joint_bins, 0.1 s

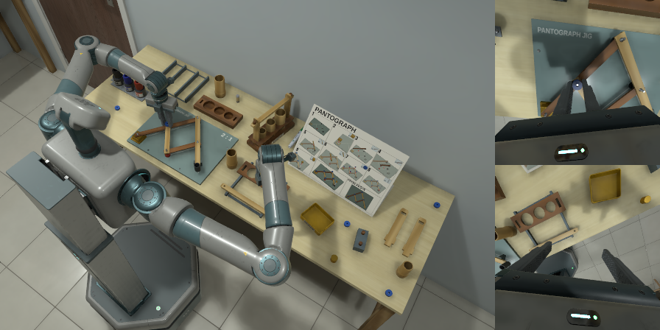R joints 100 86 -82 129 -78 103 -106, 389 -464 204, 0 0 -100, -50 -87 0, 128. L joints 87 41 -94 126 85 -87 -75, 477 160 64, 0 0 -100, 33 -94 1, 23. Torso joints 627. Base. Camera -244 -871 1534, 44 34 -83, 62 -78 0

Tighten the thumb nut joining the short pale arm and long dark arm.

128 128 128 128 128 128 128 255 128 128 128 128 128 128 109 24 128 128 128 128
